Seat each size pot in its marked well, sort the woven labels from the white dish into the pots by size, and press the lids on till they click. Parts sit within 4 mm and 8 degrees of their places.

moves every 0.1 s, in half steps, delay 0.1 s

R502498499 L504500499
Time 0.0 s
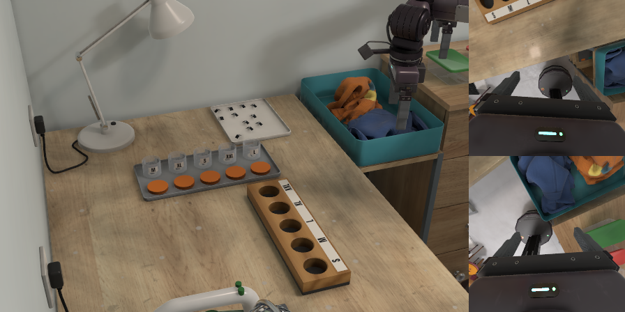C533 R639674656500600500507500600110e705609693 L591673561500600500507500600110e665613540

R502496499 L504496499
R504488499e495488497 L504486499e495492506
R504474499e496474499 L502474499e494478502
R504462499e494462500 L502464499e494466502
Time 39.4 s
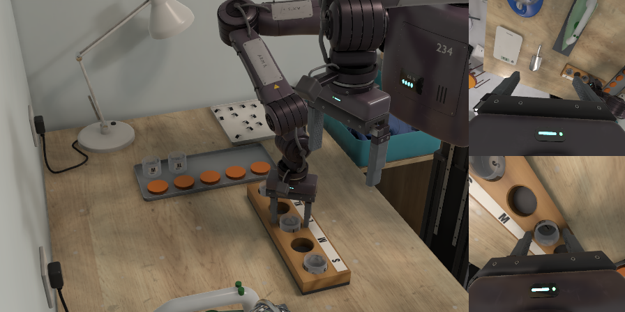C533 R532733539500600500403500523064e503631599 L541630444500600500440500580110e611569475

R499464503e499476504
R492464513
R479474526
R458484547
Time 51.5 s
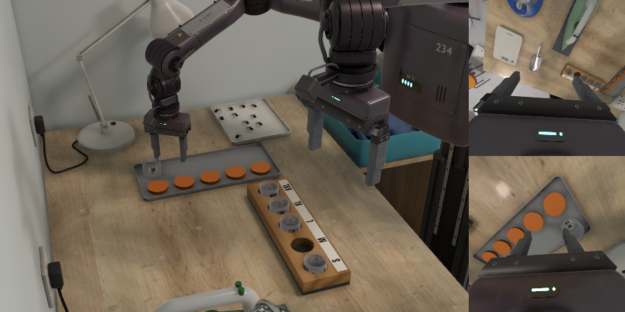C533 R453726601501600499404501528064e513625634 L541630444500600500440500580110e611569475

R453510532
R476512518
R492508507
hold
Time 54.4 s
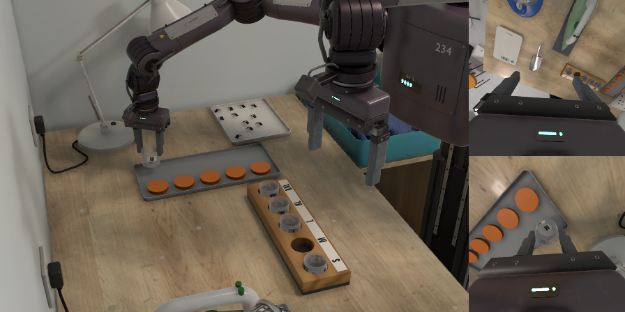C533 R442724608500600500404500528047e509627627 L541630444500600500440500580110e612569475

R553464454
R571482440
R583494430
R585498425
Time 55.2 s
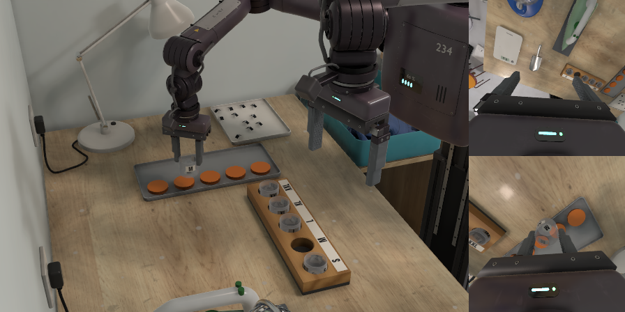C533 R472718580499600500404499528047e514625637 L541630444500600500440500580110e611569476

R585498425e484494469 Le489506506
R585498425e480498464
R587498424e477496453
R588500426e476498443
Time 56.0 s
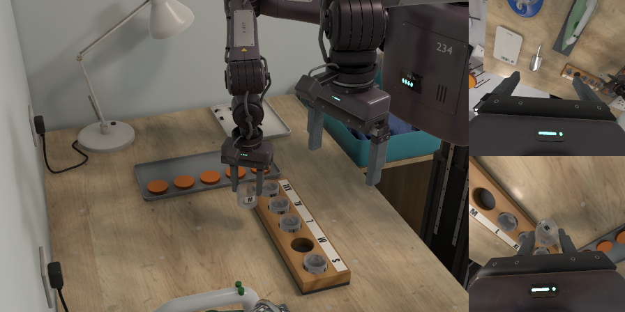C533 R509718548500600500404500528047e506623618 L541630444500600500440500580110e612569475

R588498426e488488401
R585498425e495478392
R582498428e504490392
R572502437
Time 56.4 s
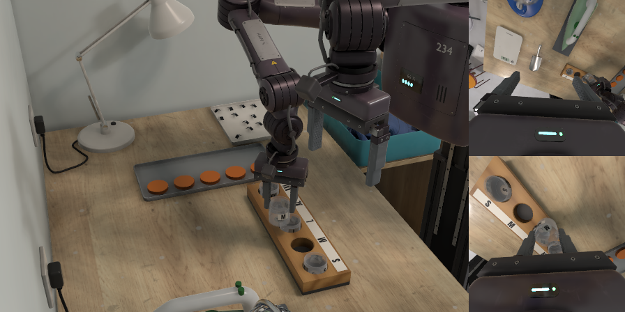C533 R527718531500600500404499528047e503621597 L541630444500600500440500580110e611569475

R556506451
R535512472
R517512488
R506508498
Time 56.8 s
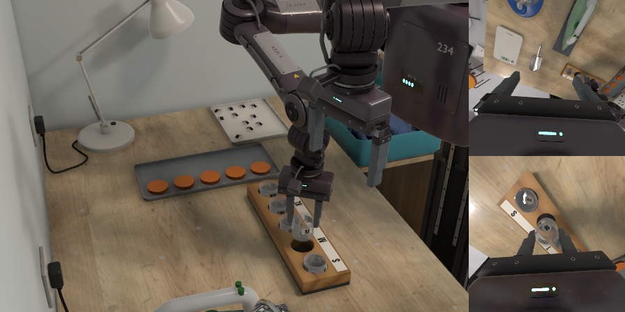C533 R538720522500600500404500528047e505623582 L541630443500600500440500580110e612569475

hold
hold
hold
hold
hold
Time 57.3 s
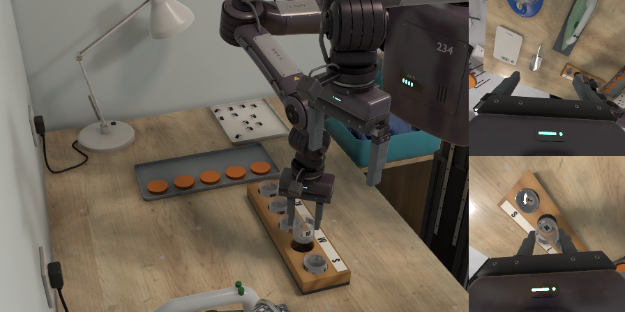C533 R538721522500600500404500528047e505624581 L541630444500600500440500580110e612569475

R501498502
R499500503
hold
hold
R503498501
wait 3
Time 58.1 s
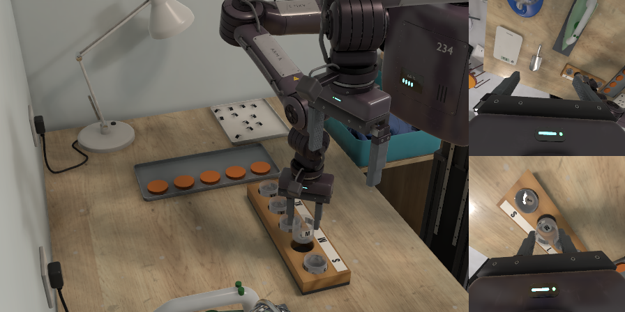C533 R537721522500600500404500528047e505624581 L541630444500600500440500580110e612569475

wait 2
R501510502
R501524502
R503532501
R502532499
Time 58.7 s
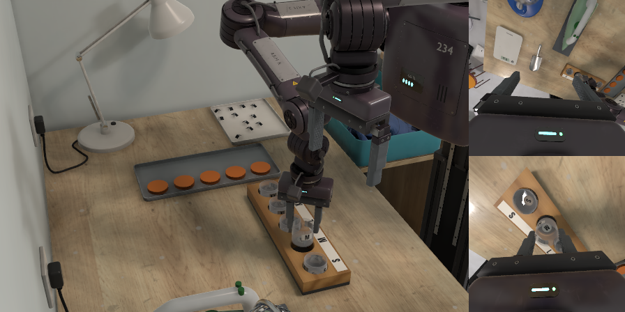C533 R537724522500600500404500528047e505625581 L541630444500600500440500580110e612569475

R502534499
R503534501e501514491
R501524502
R501514502
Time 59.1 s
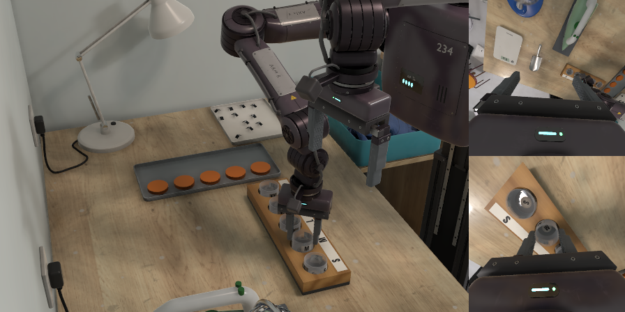C533 R537732522500600500404500528047e505629579 L541630444500600500440500580110e612569475

R503506501
R503502501
hold
hold
R501498502500500500517
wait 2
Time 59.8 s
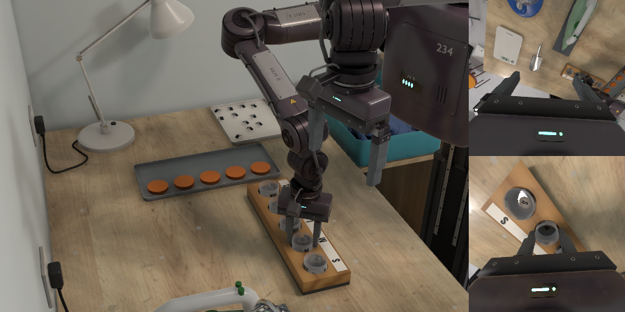C533 R537733522500600500404500528047e505630579 L541630444500600500440500580110e611569476

hold
hold
hold
R503490501
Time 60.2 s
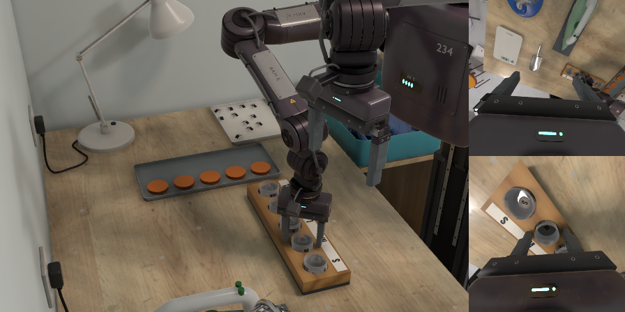C533 R537733522500600500404500528064e505630579 L541630444500600500440500580110e611569476

R503472501
R501462508
R495466525
R488478550500502500460
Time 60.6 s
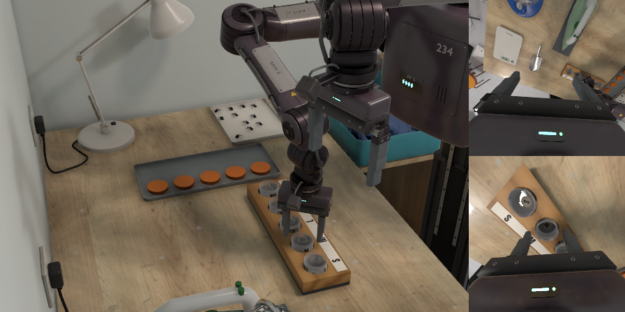C533 R537728523500600500404500528064e505628581 L541630444500600500440500580110e611569476

R480490577500504500460
R476496596500506500460e494490594
R474498605500510500500e501490609
R475498607500512500460e511494620
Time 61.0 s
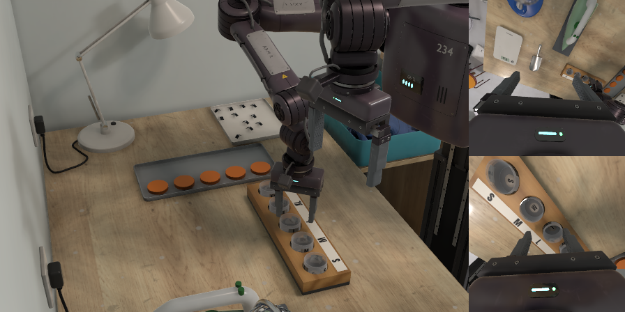C533 R533725538500600500405500530060e503625597 L541630444500600500440500580110e611569476

R475500607500510500473
R474500605503510501500
R472498605503510501500
R474500605500510500500
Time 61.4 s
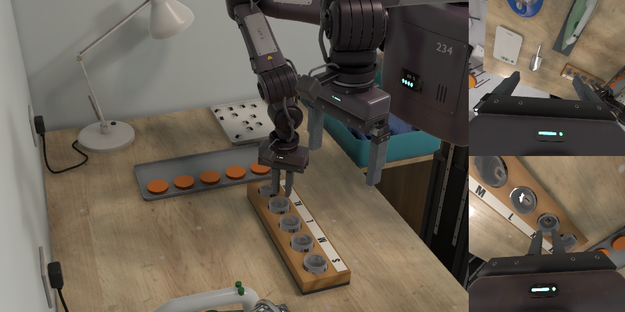C533 R527725561500600500408500538019e508625625 L541630444500600500440500580110e611569475

R474500605500512500500
R474498605502512499500
R476498604500512500500
R476500604501510502500
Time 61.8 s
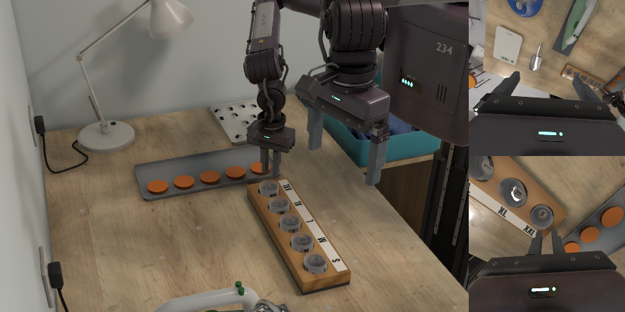C533 R521725584500600500411500546019e526629652 L541630444500600500440500580110e611569475

R475500607503510501500e595506560
R474498605502512499500e583492545
R474498605500512500500e575482531
R474498603501510502500e569488524
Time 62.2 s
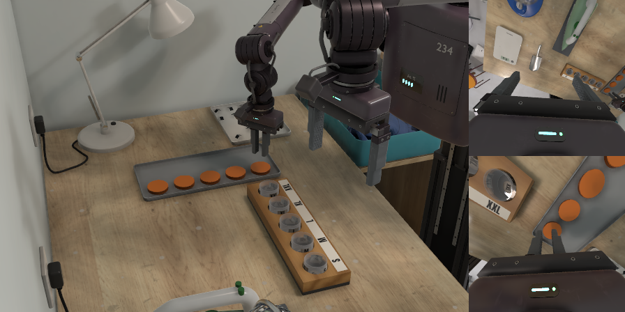C533 R515725607500600500415500553019e549631667 L541630444500600500440500580110e611569476

R474498605501510502500e560492517
R474498605501512502500e550494512
R474498605502512499500e534496508
R476500602502510499500e520496504
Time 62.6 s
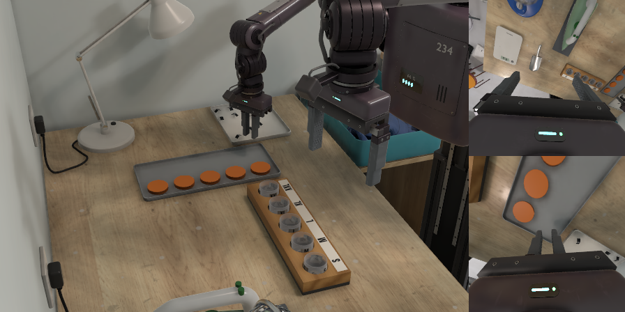C533 R509725630500600500420500560019e564628672 L541630444500600500440500580110e611569476

R475502600500510500500e514498504
R478510591501510502500e504500501
R484524568501508502500e491502499
R492528540e485504498
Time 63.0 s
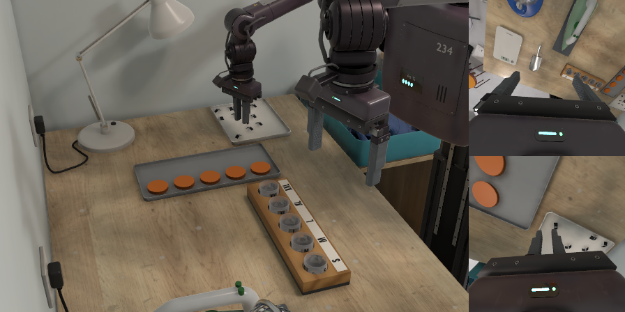C533 R503727652500600500425500566019e568628672 L541630444500600500440500580110e611569476

R497524518503502501500
R501514504
hold
R504498499500500500500
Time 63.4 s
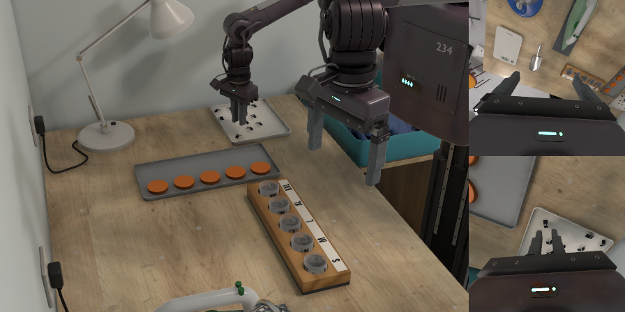C533 R501732658500600500426500567019e566628672 L541630444500600500440500580110e611569476

hold
R502498499
hold
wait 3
R503498497
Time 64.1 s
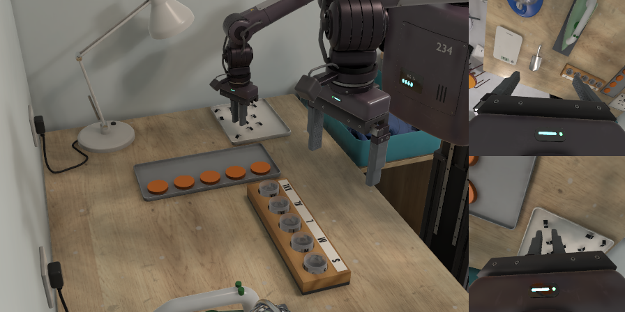C533 R501732658500600500426500567019e566628672 L541630444500600500440500580110e611569476

hold
hold
hold
R501514497
R500528494
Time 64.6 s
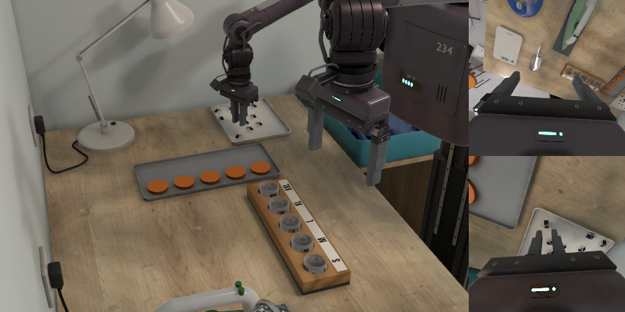C533 R501732657500600500426500567019e566628672 L541630444500600500440500580110e611569476

R500528494
R501518496
R502508499
hold
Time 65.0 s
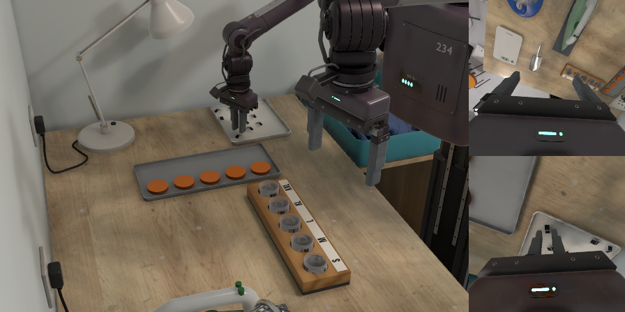C533 R501738656500600500426500567019e562629671 L541630444500600500440500580110e611569476

hold
R504498499
hold
hold
R503508501
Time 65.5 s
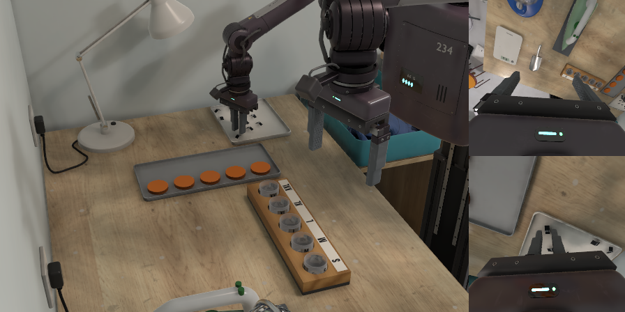C533 R501738656500600500426500567019e562629671 L541630444500600500440500580110e611569476

R503518501
R502520499
R502514499
R502506499
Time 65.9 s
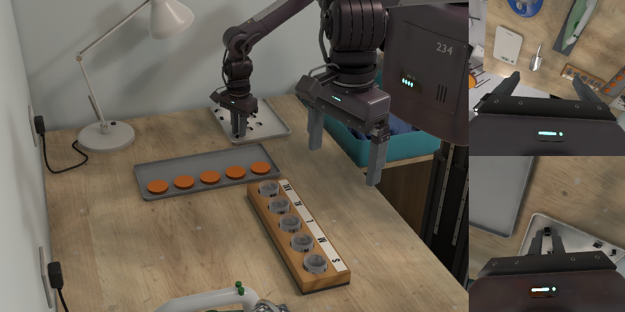C533 R501742656500600500426500567019e560629671 L541630444500600500440500580110e611569476

hold
hold
R502498499500502500481
hold
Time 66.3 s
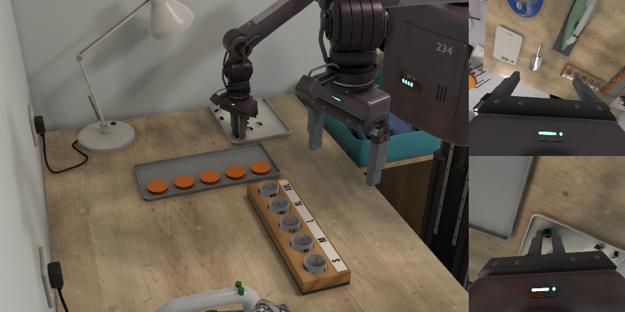C533 R501743656500600500426500567019e560629671 L541630444500600500440500580110e611569476

hold
hold
hold
hold
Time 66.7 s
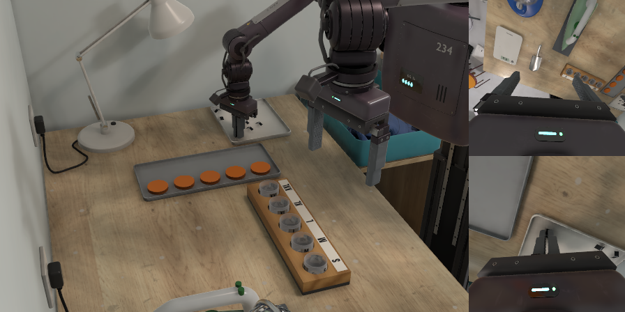C533 R501743656500600500427500568004e560629671 L541630444500600500440500580110e611569476

hold
hold
R503476501
R504454499e523500505
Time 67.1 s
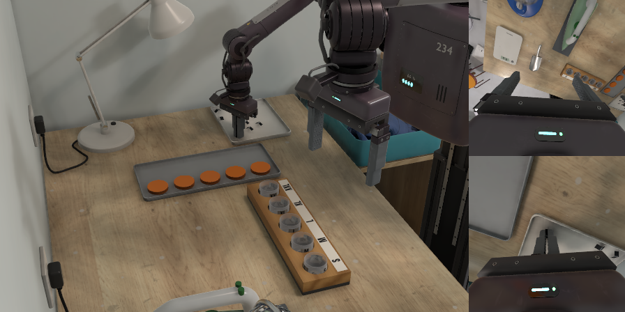C533 R501742656500600500427500568004e560629671 L541630444500600500440500580110e611569476

R505436494
R505430484
R515444455
R520466424
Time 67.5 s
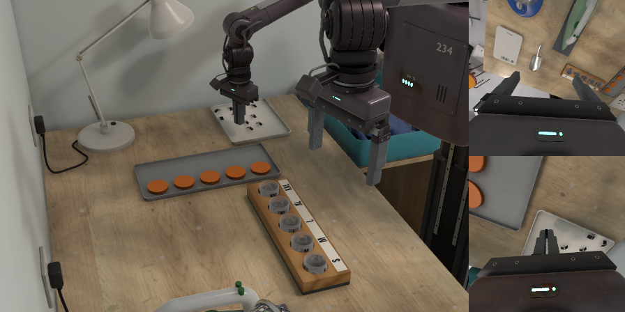C533 R502729654500600500427499568004e566628672 L541630444500600500440500580110e611569476

R525486406500496500500e489508497
R529496399498494501500e477512495
R528498397498494501500e463508491
R528498397500492500500e450506488
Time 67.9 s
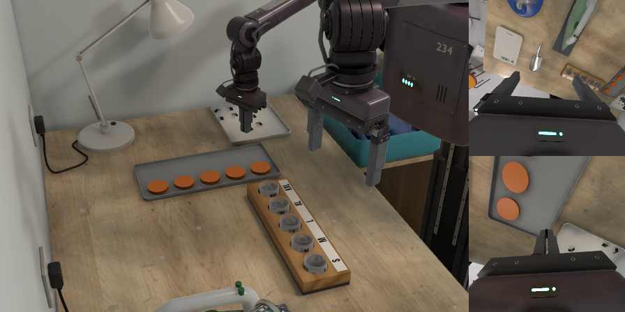C533 R507726633499600500425500566004e565629672 L541630444500600500440500580110e611569476

R528500395500490500500e439506486
R530500394497490499500
R530498396499490498500
R528498397500490500500
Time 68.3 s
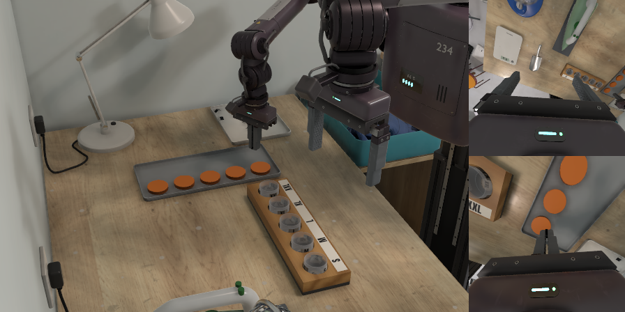C533 R513726610500600500420500561004e552630668 L541630444500600500440500580110e611569476

R528498397500490500500
R530498394498490501500
R528498395498490501500
R528498397500490500500
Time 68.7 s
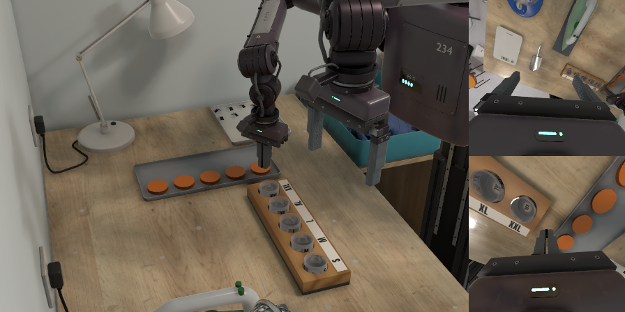C533 R518726587500600500416500554004e532630657 L541630444500600500440500580110e611569476

R530498396500492500500e410500394
R529498399498492501500e425494387
R523498413500492500500
R521500433500494500500
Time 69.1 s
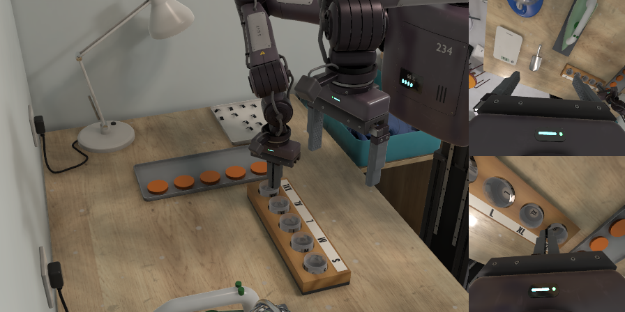C533 R524726565499600500412499548004e513630635 L541630444500600500440500580110e611569476

R516504457
R508506479
R504502492
R501500497
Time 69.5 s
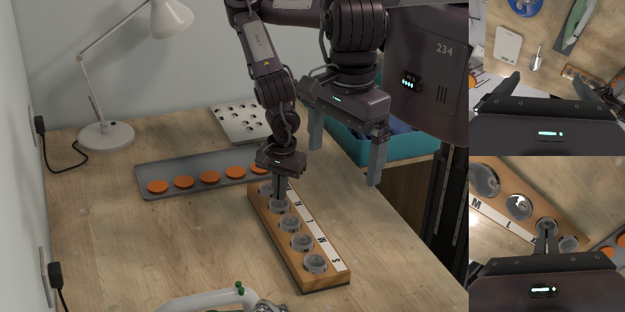C533 R526727557500600500412500547004e507630622 L541630444500600500440500580110e611569476

hold
hold
hold
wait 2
R503498503
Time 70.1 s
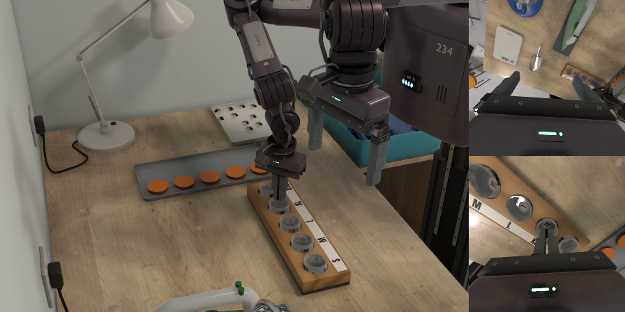C533 R526727556500600500412500547004e507631622 L541630444500600500440500580110e611569476

hold
hold
hold
R502514499
R502528499
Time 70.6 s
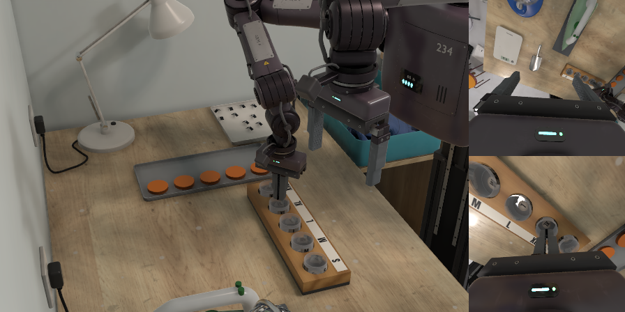C533 R526727557500600500412500547004e507631622 L541630444500600500440500580110e611569476

R503534501
R503532501
R503524501
R502514499500498500510
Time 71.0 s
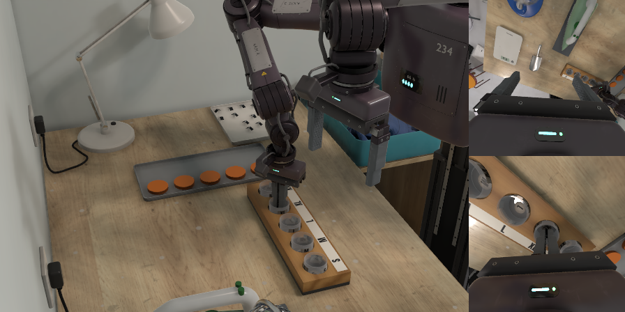C533 R526734557500600500412500547004e507634621 L541630444500600500440500580110e611569476

R502506499
hold
hold
hold
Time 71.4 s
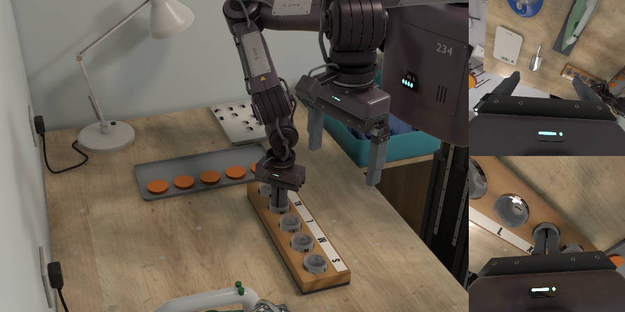C533 R526737557500600500411500546011e507635620 L541630444500600500440500580110e611569476

hold
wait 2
R503478501
R503458501
R501452504
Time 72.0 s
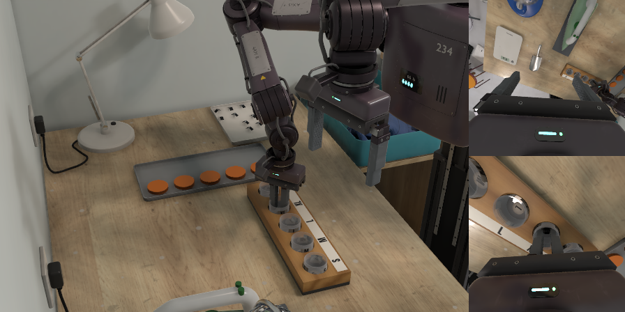C533 R526735557500600500411500546014e507634621 L541630444500600500440500580110e611569476

R499456511500502500500
R492468536500504500500
R482484562500508500515
R477494585500512500500
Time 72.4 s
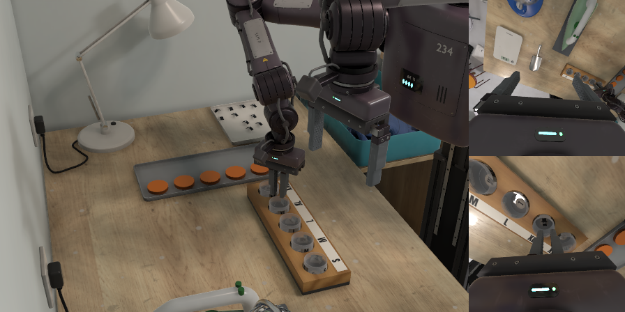C533 R525726561500600500412500547014e509631627 L541630444500600500440500580110e611569476

R474498598500516500500
R474498603500516500500
R471498601500516500500
R471500599500518500500
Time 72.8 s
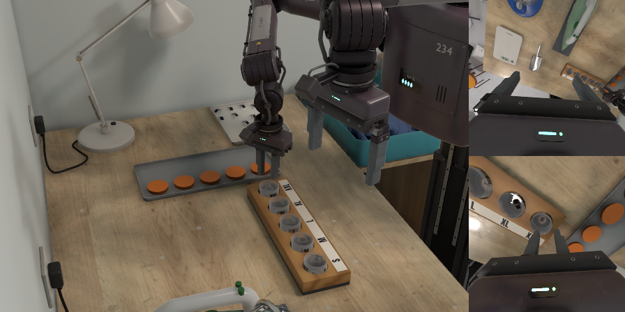C533 R519725581500600499418500557029e524630650 L541630444500600500440500580110e611569476

R471500601502518499500
R471498601503516501500e583504549
R473498601501516502500e579508538
R473498601500518500500e570508530
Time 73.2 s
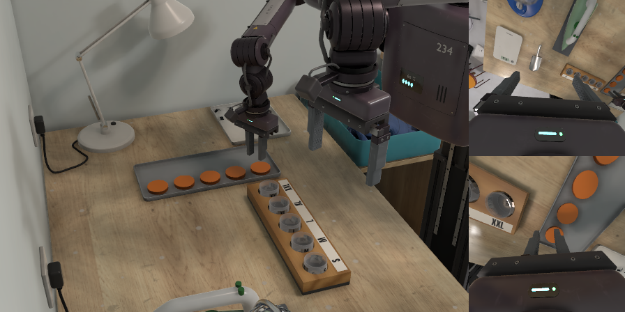C533 R512725603500600500425500567029e543630664 L541630444500600500440500580110e611569476

R473500601500518500500e554500519
R471500601501516502500e540484513
R471498601503516501500
R471496599502516499500
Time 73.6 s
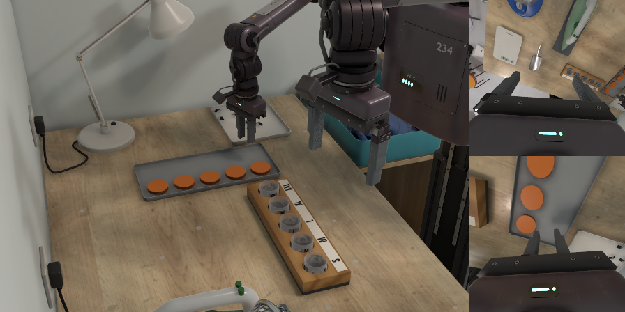C533 R505726626500600499435501576029e558629670 L541630444500600500440500580110e611569476

R471498599500516500500
R471498601501518502500
R473498601501518502500e505502503
R473498601501516502500e495504497
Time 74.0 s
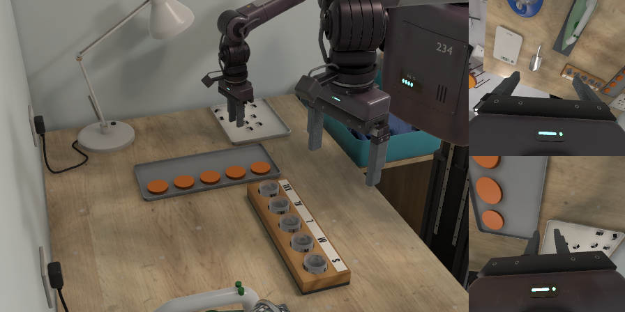C533 R498725648500600499445501584029e562627671 L541630444500600500440500580110e611569475

R473498599500516500500e483502499
R473500599502518499500e472500496
R472502597503518501500e467502489
R476514583501516502500
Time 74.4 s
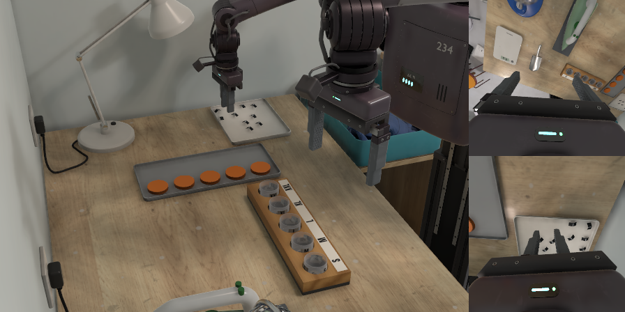C533 R492726670500600499456501590029e560627671 L541630444500600500440500580110e611569475

R483530566500516500500
R491544538502514499500
R498550513503510501500
R502538499
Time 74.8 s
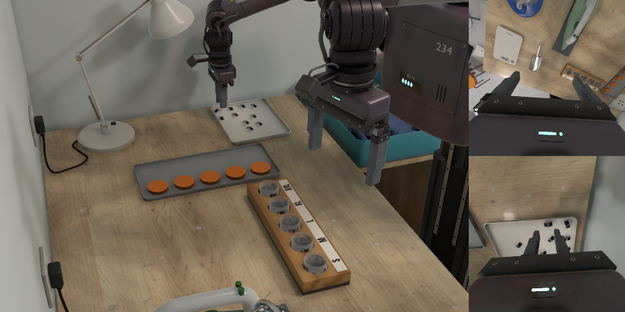C533 R487732685501600499467501595029e551628668 L541630444500600500440500580110e611569476

R504520499
R504508499
hold
hold
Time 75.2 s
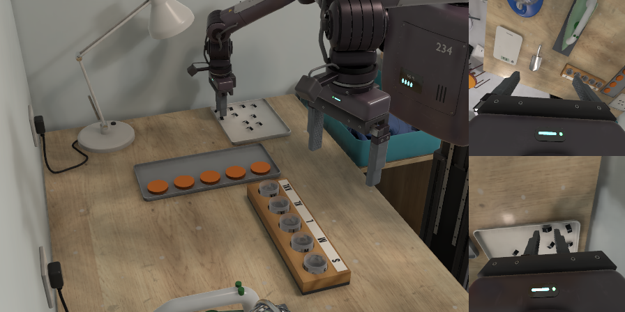C533 R487738685500600500469500595029e549629667 L541630444500600500440500580110e611569475

hold
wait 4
R504500499
R504504499
R501508497
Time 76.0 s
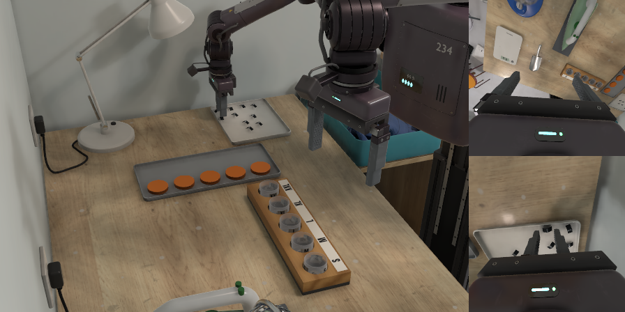C533 R488739685500600500469500595029e549629667 L541630444500600500440500580110e611569476

R502510499
R502508499
R502508499
R502508499
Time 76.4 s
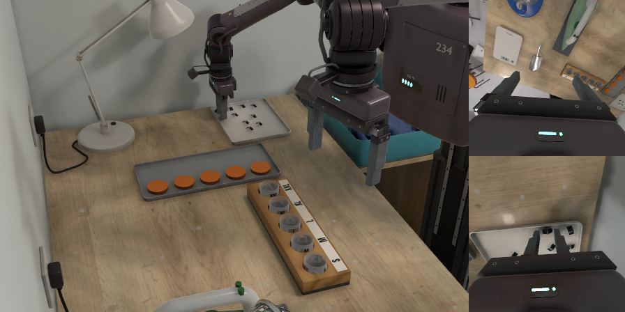C533 R488741685500600500469500595029e548630667 L541630444500600500440500580110e611569476

R504508501
R503506501
hold
hold
